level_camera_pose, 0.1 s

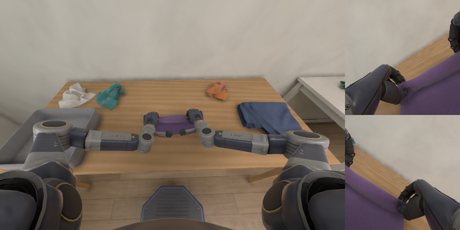R 100 574 430, -14 86 48, -7 -50 87, 7, tips 17 36 123, 21 58 126, 4 59 125, -13 55 122, -28 55 109. L -96 575 411, 6 86 50, 7 50 -86, 7, tips 17 -39 123, 21 -61 125, 4 -60 126, -13 -55 122, -28 -56 109. Base. Head 0 52. Camera 1427, 0 79 62, 100 0 0
R525643358486586548493450587007t500500500i500500500m500500500r500500500l500500500 L476644353506586550507550414007t500500500i500500500m500500500r500500500l500500500 B500500500 E500500

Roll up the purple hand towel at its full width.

R525645355485584553494446584000t500514495i499490497m500495498r500499499 L476646350506584554507554416000t501488495i500509497m500505498r500501500 E501500
